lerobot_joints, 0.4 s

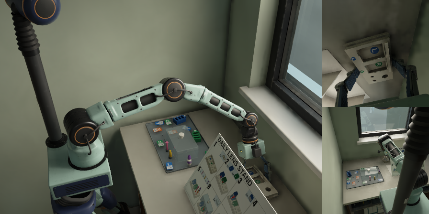R joints -9 76 -28 53 3 52 87, 690 -157 19, 2 -42 -91, 100 4 0, 107. Torso joints 386. Base. Camera 63 -978 1110, 22 79 -58, 96 -29 -4
{"j1.pos": -8.8, "j2.pos": 76.0, "j3.pos": -28.1, "j4.pos": 53.3, "j5.pos": 2.9, "j6.pos": 52.2, "j7.pos": 87.3, "grip.pos": 78, "t1.pos": 386.0, "forward.pos": 0.0, "left.pos": 0.0, "turn_left.pos": 0.0}

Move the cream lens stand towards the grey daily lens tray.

{"j1.pos": -9.1, "j2.pos": 74.8, "j3.pos": -28.3, "j4.pos": 54.3, "j5.pos": 2.8, "j6.pos": 52.4, "j7.pos": 87.1, "grip.pos": 70, "t1.pos": 386.0, "forward.pos": -0.1, "left.pos": 0.0, "turn_left.pos": 0.0}
